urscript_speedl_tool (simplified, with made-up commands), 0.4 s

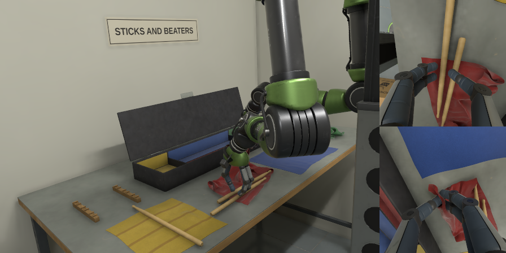R 232 398 1224, 0 100 0, 55 0 -84, 0, tips 0 -7 145, 12 3 147, -12 2 146. L 124 455 939, 0 100 0, -73 0 69, 20, tips 0 19 146, 12 -18 147, -12 -18 146. Base. Camera 1295, -2 24 97, 100 8 0

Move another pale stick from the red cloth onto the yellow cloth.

right: speedl(in_tool([0.000, 0.000, 0.000, 0.00, 0.00, 0.00]), a=5)
right: rq_move(255)
right: set_thumb([0.000, 0.000, 0.000])
right: set_index([0.000, 0.000, 0.000])
right: set_middle([0.000, 0.000, 0.000])
left: speedl(in_tool([0.000, -0.004, 0.028, 0.00, 0.00, 0.02]), a=5)
left: rq_move(214)
left: set_thumb([0.000, 0.000, 0.000])
left: set_index([0.000, 0.000, 0.000])
left: set_middle([0.000, 0.000, 0.000])
set_base([0.000, 0.000, 0.000])
